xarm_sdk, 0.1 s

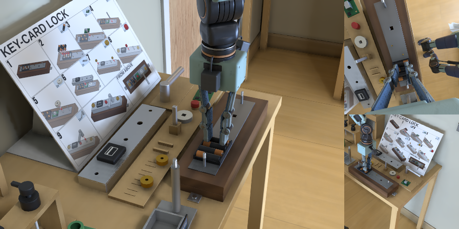R 380 -200 78, 0 0 -100, -98 20 0, 21. Base. Camera 282 592 668, 19 -80 -56, -98 -21 -3
arm.set_servo_cartesian([379.5, -200.3, 78.3, 179.9, 0.2, -101.8])
arm.set_gripper_position(132)
base.move(0.0, 0.0, 0.0)

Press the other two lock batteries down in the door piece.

arm.set_servo_cartesian([379.5, -200.3, 85.3, 179.9, 0.2, -101.7])
arm.set_gripper_position(133)
